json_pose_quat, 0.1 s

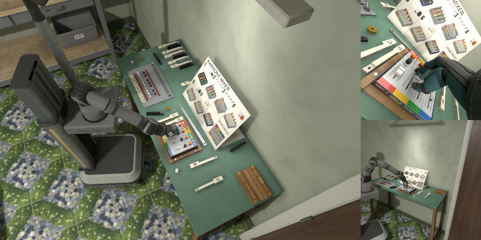R 489 -182 78, 1 0 -100, 92 39 1, 17, tips 13 24 104, 20 54 105, 5 53 105. Base. Camera 497 -791 1247, 3 51 -86, 100 -5 1
{"arm": {"position": [0.489, -0.182, 0.078], "rotation": [0.001, 0.555, 0.832, 0.003], "gripper": 0.017, "thumb": [0.013, 0.024, 0.104], "index": [0.020, 0.054, 0.105], "middle": [0.005, 0.053, 0.105]}, "base": [0.000, 0.000, 0.000]}

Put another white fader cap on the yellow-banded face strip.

{"arm": {"position": [0.489, -0.183, 0.077], "rotation": [0.002, 0.555, 0.832, 0.002], "gripper": 0.002, "thumb": [0.013, 0.030, 0.102], "index": [0.019, 0.050, 0.104], "middle": [0.005, 0.049, 0.103]}}
